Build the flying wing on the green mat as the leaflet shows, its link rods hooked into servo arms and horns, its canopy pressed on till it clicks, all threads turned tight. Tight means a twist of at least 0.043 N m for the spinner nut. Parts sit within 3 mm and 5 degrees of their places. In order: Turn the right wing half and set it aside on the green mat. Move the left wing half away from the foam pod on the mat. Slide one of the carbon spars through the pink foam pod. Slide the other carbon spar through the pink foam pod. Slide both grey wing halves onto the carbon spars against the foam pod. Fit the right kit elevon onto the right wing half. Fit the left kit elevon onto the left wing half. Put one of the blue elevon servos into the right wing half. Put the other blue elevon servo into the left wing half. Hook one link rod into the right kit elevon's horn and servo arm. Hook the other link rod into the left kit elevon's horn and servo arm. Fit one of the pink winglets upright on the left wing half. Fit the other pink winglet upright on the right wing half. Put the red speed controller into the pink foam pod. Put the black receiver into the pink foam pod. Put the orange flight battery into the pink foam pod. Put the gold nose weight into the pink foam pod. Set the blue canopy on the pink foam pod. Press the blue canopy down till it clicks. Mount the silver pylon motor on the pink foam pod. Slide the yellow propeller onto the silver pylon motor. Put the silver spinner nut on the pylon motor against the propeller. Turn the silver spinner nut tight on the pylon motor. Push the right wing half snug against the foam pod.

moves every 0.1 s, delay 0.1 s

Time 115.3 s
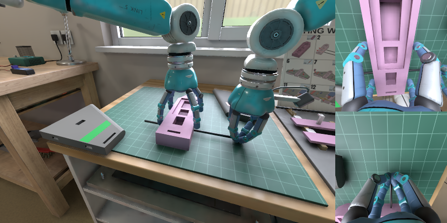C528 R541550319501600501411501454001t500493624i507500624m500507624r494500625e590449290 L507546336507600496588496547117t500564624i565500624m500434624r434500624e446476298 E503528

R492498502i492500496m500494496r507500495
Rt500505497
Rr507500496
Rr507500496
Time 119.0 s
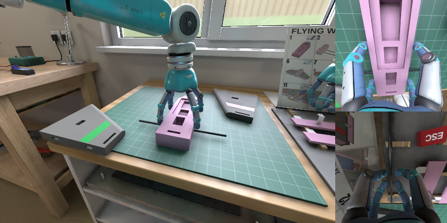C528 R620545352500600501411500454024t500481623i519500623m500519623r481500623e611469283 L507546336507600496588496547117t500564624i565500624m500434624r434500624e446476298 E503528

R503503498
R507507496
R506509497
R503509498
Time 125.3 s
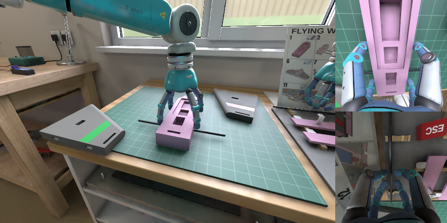C528 R618544353499600500411500454023t500481623i518500623m500518624r481500624e610469283 L507546336507600496588496547117t500564624i565500624m500434624r434500624e446476298 E503528

hold
hold
hold
R501504499
R501509498
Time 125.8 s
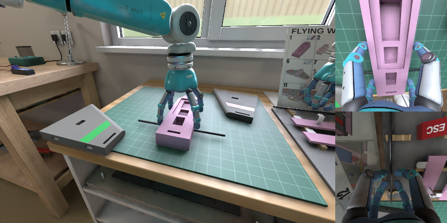C528 R617544353499600501411500454023t500481623i518500623m500518624r481500624e610469283 L507546336507600496588496547117t500564624i565500624m500434624r434500624e446476298 E503528

R500511499
R500508499
R500504499
R500500499
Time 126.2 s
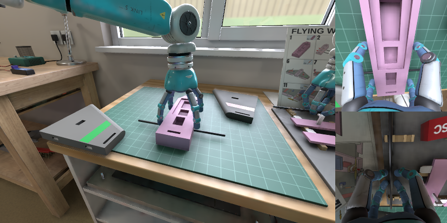C528 R618549352499600500411500454023t500481623i518500623m500518624r481500624e610472284 L507546336507600496588496547117t500564624i565500624m500434624r434500624e446476298 E503528

hold
Rt500505500i496500500m500495500r505500500
Rt500506500i495500500m500494500r506500500
Rt500506500i495500500m500494500r506500500
Rt500506499i494500499m500493499r507500499
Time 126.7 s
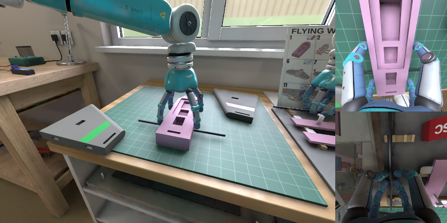C528 R618549353499600500411500454017t500485624i516500623m500515624r484500624e609472284 L507546336507600496588496547117t500564624i565500624m500434624r434500624e446476298 E503528

Rt500506499i494500499m500493499r507500499
Rt500501500i495500500m500498499r506500499
Rt500503498i497500498m500494497r505500497
Rt500505497i493500496m500491495r508500495
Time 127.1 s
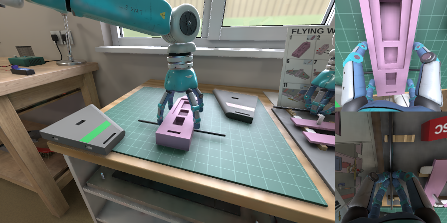C528 R618549353499600501411500454010t500489624i512500624m500512624r489500624e609472284 L507546336507600496588496547117t500564624i565500624m500434624r434500624e446476298 E503528

Ri494500496r507500496
hold
hold
R499487499
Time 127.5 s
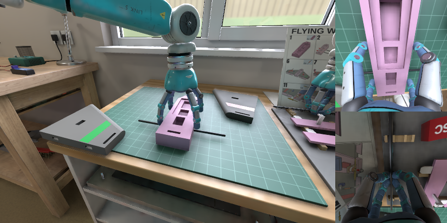C528 R618549353499600500411500454008t500489623i511500623m500511623r490500623e610472284 L507546336507600496588496547117t500564624i565500624m500434624r434500624e446476298 E503528

R497475498
R489464495
R477461491
R462471486
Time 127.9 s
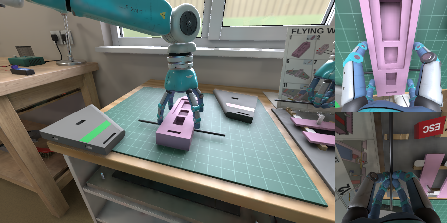C528 R616540352500600501411500454008t500489623i511500623m500511623r490500623e612465282 L507546336507600496588496547117t500564624i565500624m500434624r434500624e446476298 E503528

R449485482
R443494480
R442498480e492482501
R442499479e488484504
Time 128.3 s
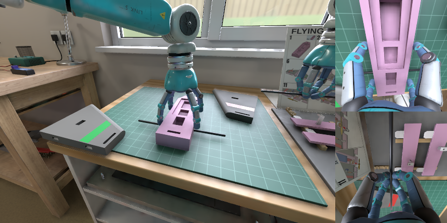C528 R596533345500600501411500454008t500489623i511500623m500511623r490500623e614453279 L507546336507600496588496547117t500564624i565500624m500434624r434500624e446476298 E503528

R443499479500499500500e484486507
R444500480e481489509
R448502482e481495510
R457507486e482500510
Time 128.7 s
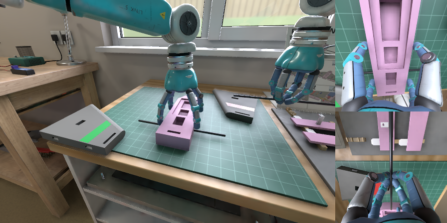C528 R571533336501600501412501453008t500489623i511500623m500511623r490500623e607447281 L507546336507600496588496547117t500564624i565500624m500434624r434500624e446476298 E503528

R469514489
R483522493500500501500
R492527496
R498525498
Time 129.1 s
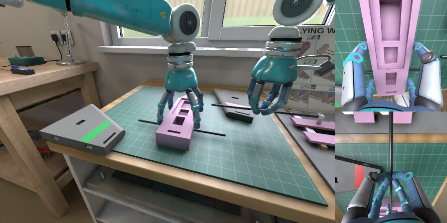C528 R557539331500600501412501453008t500489623i511500623m500511623r490500623e601448286 L507546336507600496588496547117t500564624i565500624m500434624r434500624e446476298 E503528

R500519500
R500510499
hold
hold
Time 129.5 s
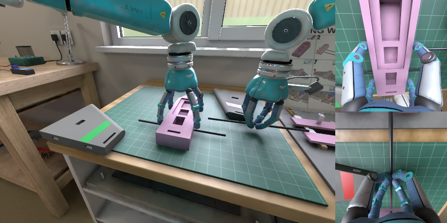C528 R557548331500600501411500453008t500489623i511500623m500511623r490500623e599454287 L507546336507600496588496547117t500564624i565500624m500434624r434500624e446476298 E503528

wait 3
R500498500
hold
hold
R500498499
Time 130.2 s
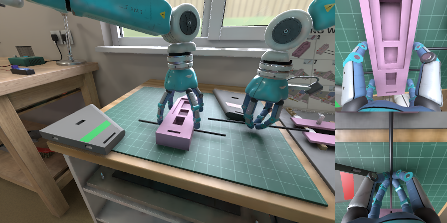C528 R557548331500600501412500453008t500489623i511500623m500511623r490500623e599454288 L507546336507600496588496547117t500564624i565500624m500434624r434500624e446476298 E503528

hold
R499498500
R494500502
R488502503501500502500
R485503504
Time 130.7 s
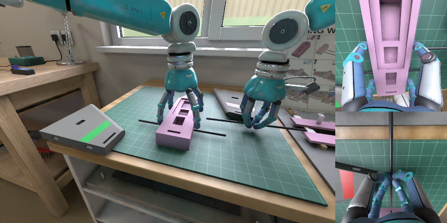C528 R555549332500600501412500453008t500489623i511500623m500511623r490500623e598454288 L507546336507600496588496547117t500564624i565500624m500434624r434500624e446476298 E503528

R486503504501500502500
R492501502
hold
hold
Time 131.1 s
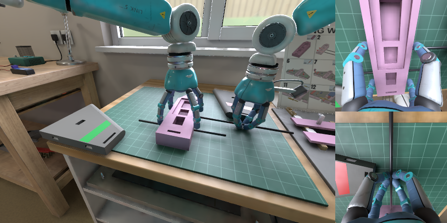C528 R550550333497600502412498453008t500489623i511500623m500511623r490500623e595456289 L507546336507600496588496547117t500564624i565500624m500434624r434500624e446476298 E503528

R498498499499500499500
R495499500499500498500
R493499501
R494499501500500499500
R494498501
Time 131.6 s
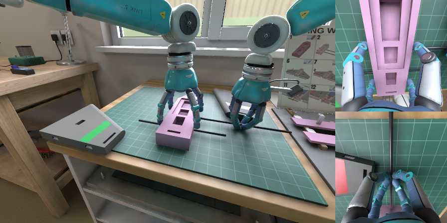C528 R549550333499600501412499453008t500489623i511500623m500511623r490500623e593457290 L507546336507600496588496547117t500564624i565500624m500434624r434500624e446476298 E503528

R494498501
hold
hold
hold
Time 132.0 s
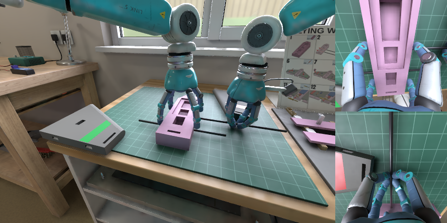C528 R547550334499600501412500453008t500489623i511500623m500511623r490500623e591457291 L507546336507600496588496547117t500564624i565500624m500434624r434500624e446476298 E503528

R493499502
R486499504
R482498505
R482498505
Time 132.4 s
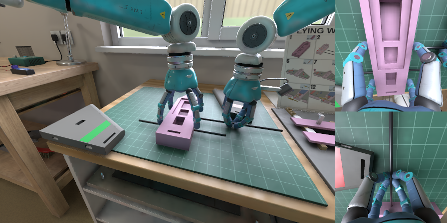C528 R544550335499600501412500453008t500489623i511500623m500511623r490500623e589458292 L507546336507600496588496547117t500564624i565500624m500434624r434500624e446476298 E503528

R483499504
R486499503t500503498i497500498m500494497r505500497
R492498502t500501499i499500499m500498499r502500499
Rt500499500i501500500m500501500r499500500
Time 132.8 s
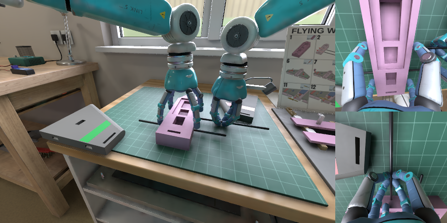C528 R536550337499600501412500453008t500489623i511500623m500511623r490500623e583460293 L507546336507600496588496547117t500564624i565500624m500434624r434500624e446476298 E503528

Rt500498500i502500500m500502500r498500500
Rt500497500i503500500m500503500r497500500
Rt500496500i504500500m500504500r496500500
Rt500494500i506500500m500506499r493500499
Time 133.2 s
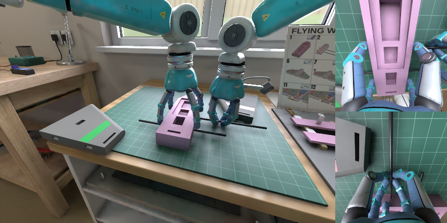C528 R536550337499600501412500453013t500487623i514500623m500513624r487500623e582460294 L507546336507600496588496547117t500564624i565500624m500434624r434500624e446476298 E503528

Ri504500501r495500500
Rm500503500
hold
R501499498
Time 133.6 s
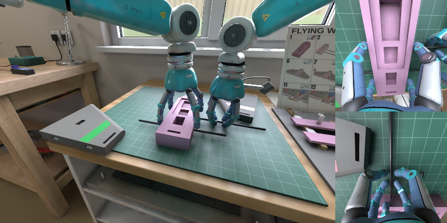C528 R536550337499600501412500453024t500481623i519500623m500519623r482500623e582460294 L507546336507600496588496547117t500564624i565500624m500434624r434500624e446476298 E503528

R508499496
R518498493
R529498490500500499500
R537499487
